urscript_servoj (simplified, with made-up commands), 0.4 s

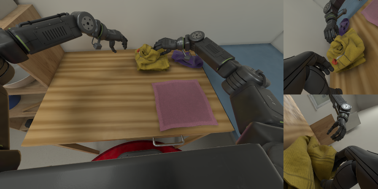R joints 66 36 -64 55 138 -58 -100, 661 -156 856, 37 48 -79, 1 85 52, 28, tips 13 19 104, 17 60 105, 4 60 105, -11 57 102, -24 58 92. L joints 97 32 -100 78 109 -39 -33, 638 55 912, 24 -6 -97, -35 92 -15, 40, tips 12 -13 104, 18 -65 106, 4 -66 105, -10 -66 102, -23 -68 92. Torso joints 605. Base. Head -6 57. Camera 124 -7 1265, 53 -5 -84, -10 -100 0
right: servoj([1.1580, 0.6356, -1.1245, 0.9523, 2.4063, -1.0185, -1.7489])
right: rq_move(167)
right: set_thumb([0.013, 0.019, 0.104])
right: set_index([0.017, 0.060, 0.105])
right: set_middle([0.004, 0.060, 0.105])
right: set_ring([-0.011, 0.057, 0.102])
right: set_little([-0.024, 0.058, 0.092])
left: servoj([1.6873, 0.5547, -1.7464, 1.3608, 1.9109, -0.6822, -0.5800])
left: rq_move(129)
left: set_thumb([0.012, -0.013, 0.104])
left: set_index([0.018, -0.065, 0.106])
left: set_middle([0.004, -0.066, 0.105])
left: set_ring([-0.010, -0.066, 0.102])
left: set_little([-0.023, -0.068, 0.092])
set_torso([0.605])
set_base([0.000, 0.000, 0.0000])
set_head([-0.0996, 0.9997])

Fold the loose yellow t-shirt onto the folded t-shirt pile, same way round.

right: servoj([1.1560, 0.6429, -1.1218, 0.9558, 2.4075, -1.0227, -1.7500])
right: rq_move(172)
right: set_thumb([0.013, 0.020, 0.105])
right: set_index([0.017, 0.059, 0.105])
right: set_middle([0.004, 0.058, 0.105])
right: set_ring([-0.011, 0.059, 0.102])
right: set_little([-0.023, 0.060, 0.091])
left: rq_move(128)
set_base([0.000, 0.000, 0.0001])
set_head([-0.1004, 0.9977])
